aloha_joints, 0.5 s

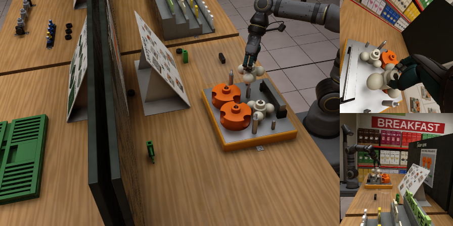R joints 22 -12 -20 102 33 88 -89, 328 -131 198, -1 0 -100, 71 71 -1, 24, tips 13 21 104, 18 57 105, 3 58 105. Torso joints 396. Base. Camera 770 867 949, -9 -74 -67, -98 19 -8
[0.391, -0.204, -0.355, 1.784, 0.568, 1.527, -1.545, 0.30, 0.013, 0.021, 0.104, 0.018, 0.057, 0.105, 0.003, 0.058, 0.105, 0.396, 0.000, 0.000, 0.000]

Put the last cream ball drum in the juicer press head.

[0.389, -0.232, -0.361, 1.950, 0.571, 1.395, -1.640, 0.11, 0.015, 0.037, 0.099, 0.017, 0.048, 0.103, 0.004, 0.051, 0.103, 0.396, 0.000, 0.000, 0.000]
